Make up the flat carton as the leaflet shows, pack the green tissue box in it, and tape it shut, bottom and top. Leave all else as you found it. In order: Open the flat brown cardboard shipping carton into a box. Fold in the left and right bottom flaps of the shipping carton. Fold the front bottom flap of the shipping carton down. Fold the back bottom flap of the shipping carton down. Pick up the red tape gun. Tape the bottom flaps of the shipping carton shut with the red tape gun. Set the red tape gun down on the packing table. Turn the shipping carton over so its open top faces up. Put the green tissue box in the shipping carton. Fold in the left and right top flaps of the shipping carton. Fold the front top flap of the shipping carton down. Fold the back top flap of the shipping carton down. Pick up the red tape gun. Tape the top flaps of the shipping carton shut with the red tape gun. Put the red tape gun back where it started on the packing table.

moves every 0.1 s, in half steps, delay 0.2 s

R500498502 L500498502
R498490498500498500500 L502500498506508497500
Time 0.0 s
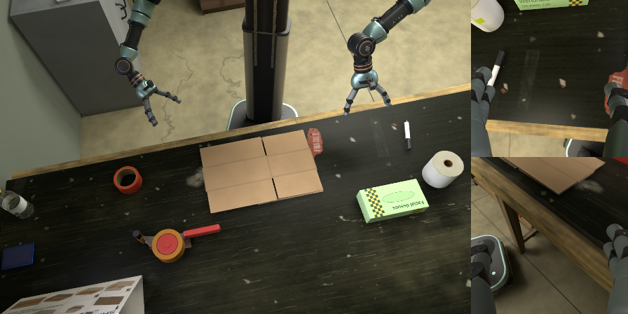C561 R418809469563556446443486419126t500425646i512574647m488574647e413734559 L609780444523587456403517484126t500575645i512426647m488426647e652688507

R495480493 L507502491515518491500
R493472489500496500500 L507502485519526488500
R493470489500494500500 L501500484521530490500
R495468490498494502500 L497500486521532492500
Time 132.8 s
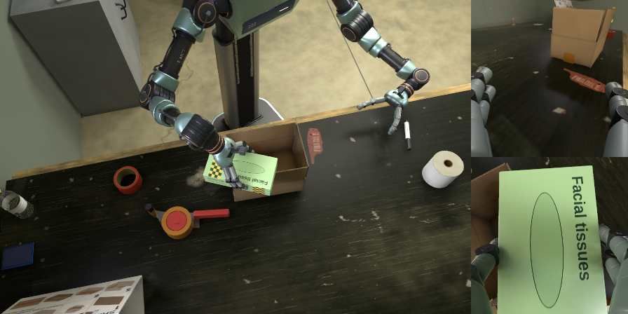C561 R503761380553584493479506402103t500439646i512559647m488559647e430752439 L624801447423512437437503577126t500576645i512426647m488426647e613769535

R565504582494466497500 L498480526487508507500
R559512584494464497500 L498480524487508507500
R551518579496466496500 L498482524487508507500
R530512551498480496500 L499486516
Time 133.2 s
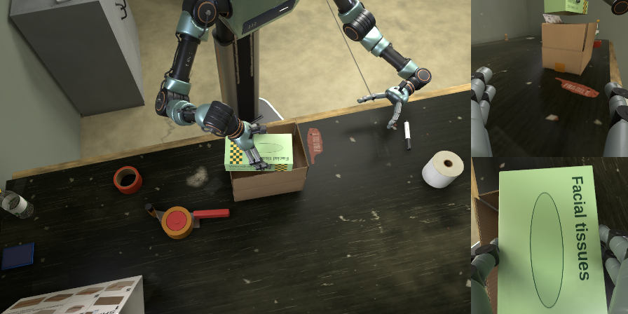C561 R517762397555584503503502400103t500439646i512559647m488559647e442762441 L623797452419503441442507581126t500576645i512426647m488426647e614768535

R510504521500492498500 L497494508
hold
hold
hold
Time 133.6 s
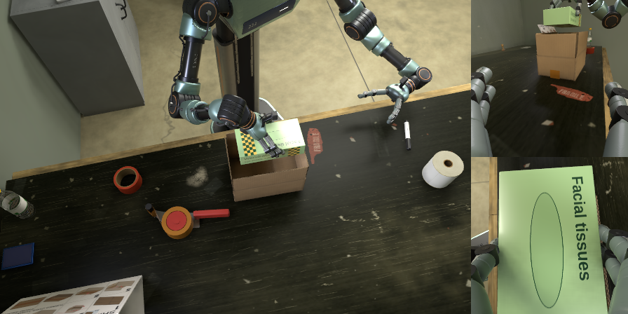C561 R523765406555583509515501401103t500439646i512559647m488559647e446766443 L624796454417498444444509582126t500576645i512426647m488426647e615768535

hold
hold
R500498500 L496496502
hold
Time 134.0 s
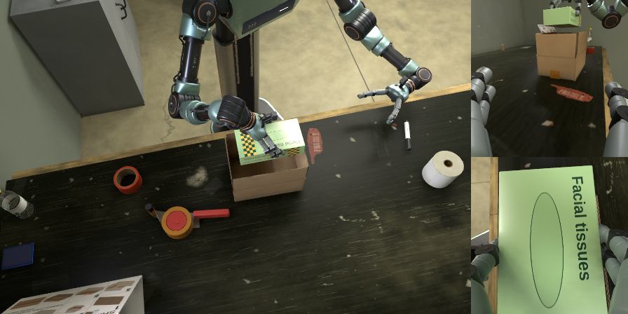C561 R523765406555583509515501401103t500439646i512559647m488559647e446766443 L623796454417498444444509582126t500576645i512426647m488426647e615768535

hold
hold
R494522501
R490550501
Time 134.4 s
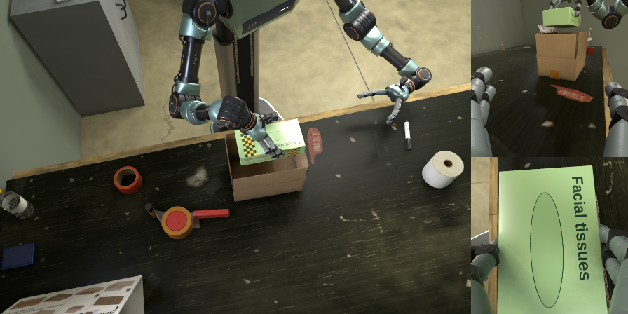C561 R523765405555583509515501401103t500439646i512559647m488559647e446766443 L623795454417498444444509582126t500576645i512426647m488426647e614768535

R490570501 L498498504
R494578501
R498588502
R500594504
